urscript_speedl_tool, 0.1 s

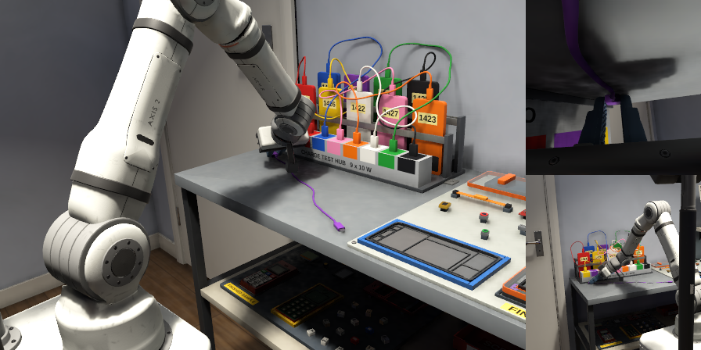R 3 357 1173, -21 57 79, -97 0 -26, 15. Base. Camera 1152, -2 34 94, 100 7 0

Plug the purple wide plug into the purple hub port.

speedl(in_tool([-0.015, -0.004, -0.014, -0.01, 0.02, -0.05]), a=5)
rq_move(255)
set_base([0.000, 0.000, 0.00])
